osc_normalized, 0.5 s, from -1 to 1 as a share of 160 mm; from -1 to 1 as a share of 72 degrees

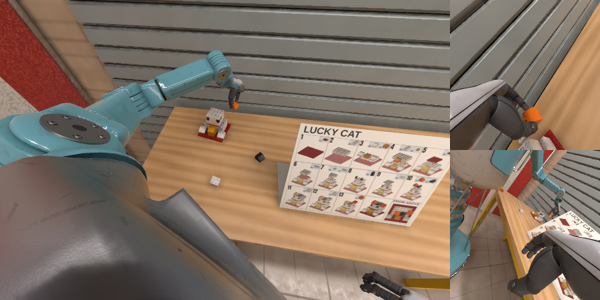R 343 -229 80, 3 17 -98, 17 97 17, 60, tips 15 10 125, 21 84 126, 4 85 125. L 580 451 147, 0 0 -100, -95 -30 0, 16, tips 15 -25 124, 16 -67 125, 7 -45 62. Base. Head 45 52. Camera 126 54 584, 43 43 -79, 71 -71 0

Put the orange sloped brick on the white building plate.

[0.000, 0.000, 0.000, 0.000, 0.000, 0.000, -0.24, 0.000, 0.000, 0.000, 0.000, 0.000, 0.000, 0.000, 0.000, 0.000, -0.001, -0.002, 0.003, 0.000, 0.000, 0.000, 0.99, 0.000, 0.000, 0.000, 0.000, 0.000, 0.000, 0.000, 0.000, 0.000, -0.214, 0.021, 0.092, 0.000, 0.000]
